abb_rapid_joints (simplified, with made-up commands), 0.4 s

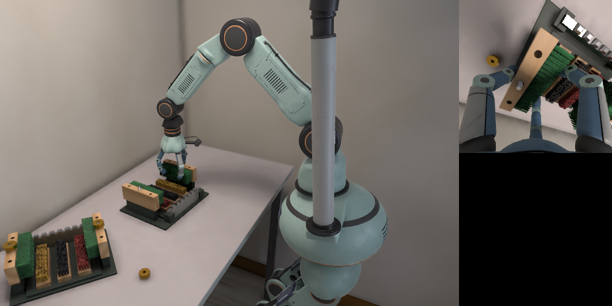R joints -5 31 102 -3 40 -79, 483 42 93, -1 -2 -100, 7 100 -2, 70, tips 0 -40 150, 37 24 147, -37 23 148. Torso joints 276. Base. Camera -184 966 714, 39 -81 -44, -90 -44 2
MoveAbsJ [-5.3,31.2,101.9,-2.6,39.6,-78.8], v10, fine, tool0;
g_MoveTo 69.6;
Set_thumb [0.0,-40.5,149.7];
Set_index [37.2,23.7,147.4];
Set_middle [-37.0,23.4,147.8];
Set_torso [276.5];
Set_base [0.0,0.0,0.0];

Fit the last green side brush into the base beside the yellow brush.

MoveAbsJ [-5.3,31.2,101.9,-2.7,39.7,-78.8], v10, fine, tool0;
g_MoveTo 106.1;
Set_thumb [0.0,-62.7,148.6];
Set_index [52.6,32.5,147.6];
Set_middle [-52.3,32.1,148.0];
